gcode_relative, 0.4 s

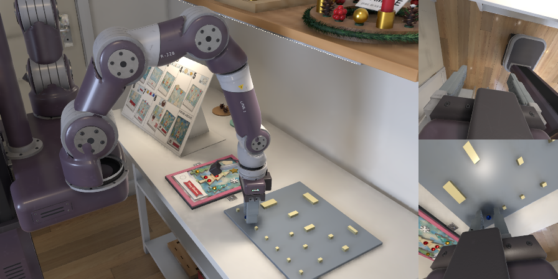R 404 -264 809, 0 0 -100, -42 -91 0, 26. L 109 448 901, 0 -1 -100, 0 -100 1, 94. Base. Camera -91 -960 1495, 42 77 -48, 87 -49 -3

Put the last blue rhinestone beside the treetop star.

T1 G91 G1 X-0.4 Y0.3 Z0.6 A0.0 B0.0 C0.0 S0.0
